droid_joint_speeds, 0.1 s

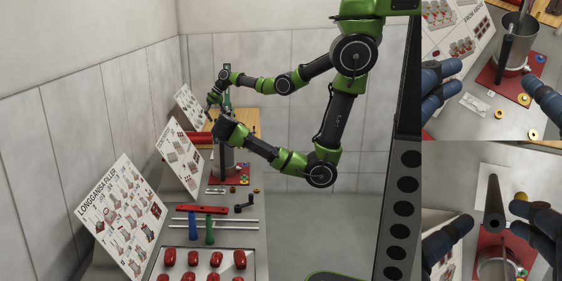R joints 11 52 46 30 -70 130, 793 -305 1009, 0 0 -100, -82 -57 0, 34, tips 0 -26 145, 12 25 147, -12 25 146. L joints 13 5 115 75 -112 45, 542 123 1081, 61 -61 -51, -71 -70 0, 57, tips 0 38 146, 12 -36 147, -12 -37 146. Torso joints 687. Base. Camera -4 1304 1567, 43 -83 -36, -90 -44 -5

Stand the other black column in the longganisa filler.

[0.00, 0.00, 0.00, 0.00, 0.00, 0.00, 0.73, 0.000, 0.000, 0.000, 0.000, 0.000, 0.000, 0.000, 0.000, 0.000, 0.00, 0.00, 0.00, 0.00, 0.00, 0.00, 0.54, 0.000, 0.000, 0.000, 0.000, 0.000, 0.000, 0.000, 0.000, 0.000, 0.000, 0.000, 0.000, 0.00]
